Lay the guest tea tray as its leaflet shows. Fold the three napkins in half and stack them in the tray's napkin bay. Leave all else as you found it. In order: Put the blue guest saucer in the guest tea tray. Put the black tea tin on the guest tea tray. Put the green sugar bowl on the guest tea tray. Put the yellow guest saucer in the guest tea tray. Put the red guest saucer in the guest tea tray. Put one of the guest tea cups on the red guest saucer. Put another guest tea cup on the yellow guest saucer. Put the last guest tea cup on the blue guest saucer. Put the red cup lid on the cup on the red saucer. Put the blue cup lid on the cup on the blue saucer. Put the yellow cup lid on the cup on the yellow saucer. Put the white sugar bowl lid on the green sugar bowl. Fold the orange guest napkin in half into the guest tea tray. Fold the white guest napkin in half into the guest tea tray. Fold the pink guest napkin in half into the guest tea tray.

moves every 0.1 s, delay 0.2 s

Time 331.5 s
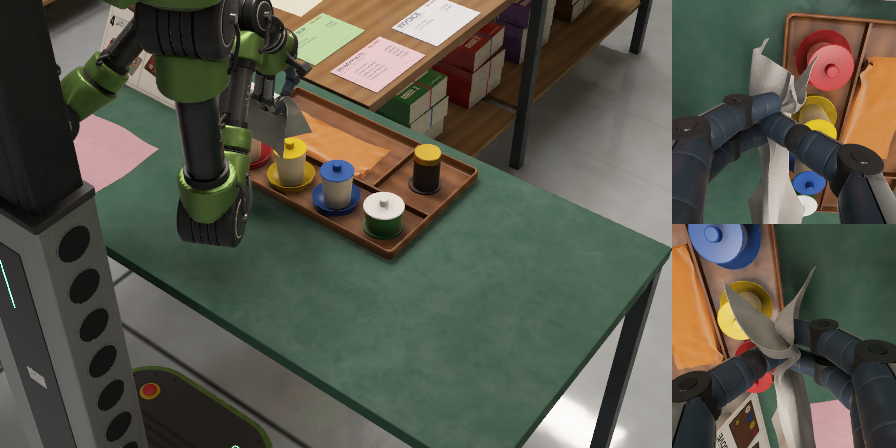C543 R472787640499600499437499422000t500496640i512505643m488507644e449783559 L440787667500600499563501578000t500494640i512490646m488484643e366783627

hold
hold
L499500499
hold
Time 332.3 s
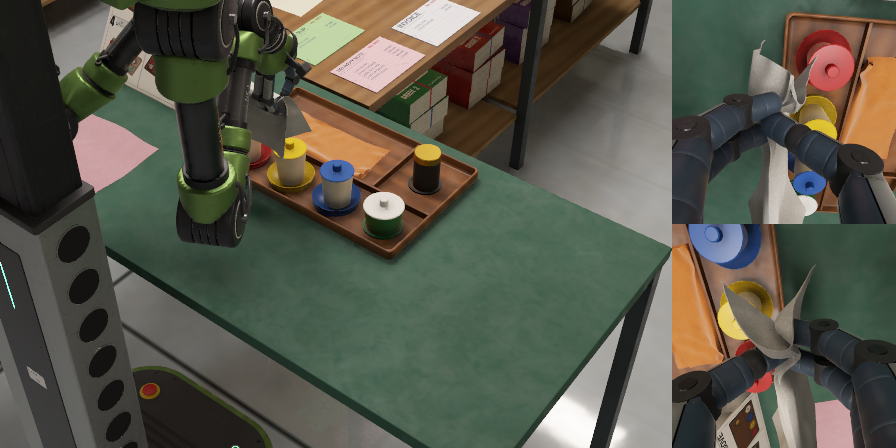C543 R472787640500600499437499422000t500496640i512505643m488507644e449783559 L440787667500600499563501578000t500494640i512490646m488484643e366783626

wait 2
R501499500 L500500501
R508499506 L507500507
R516499514 L515500514
R522500520 L522499520
R525500523 L525499523
R526500523 L525499523
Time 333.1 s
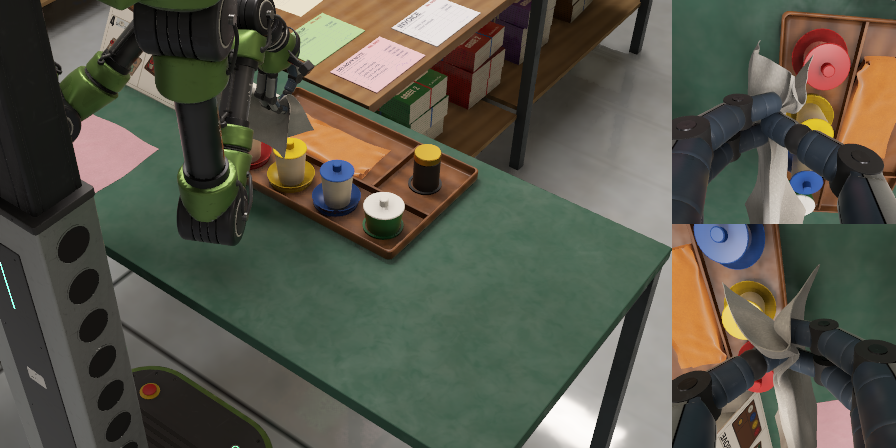C543 R474787642500600499437499422000t500496640i512505643m488508644e449783562 L442787669500600499563501578000t500494640i512490646m488484643e368783628

R525499522 L525499523
R525499521 L524499522
R525498522 L525499522
R526498522 L525499523
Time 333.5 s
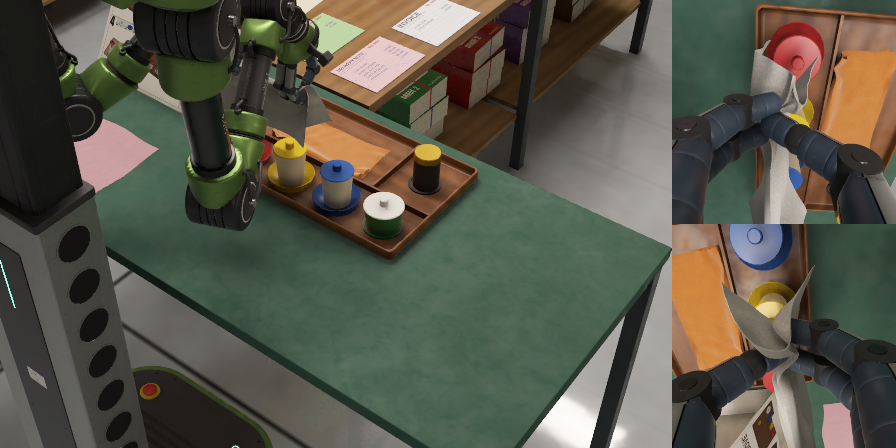C543 R482787650499600499437499422000t500496640i512505643m488507644e452783570 L451787677499600499563501578000t500494640i512490646m488484643e377782632

R526499523 L525499523
R525499522 L525499523
R525500522 L524500522
R524502521 L524503522
